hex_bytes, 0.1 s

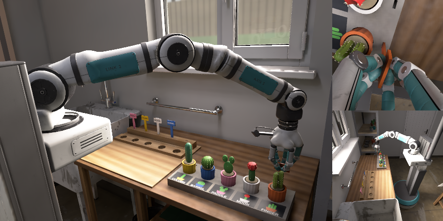R 381 482 778, -1 100 5, 96 0 28, 11, tips 0 -18 148, 9 -2 150, 9 11 149, -4 8 148, -15 -7 147. Base. Camera 1383, -2 31 95, 100 7 0

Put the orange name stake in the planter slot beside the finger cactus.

800800800800800800EEB8007F37FE80F7F87FB8008008008008008007EF7FD805800800800
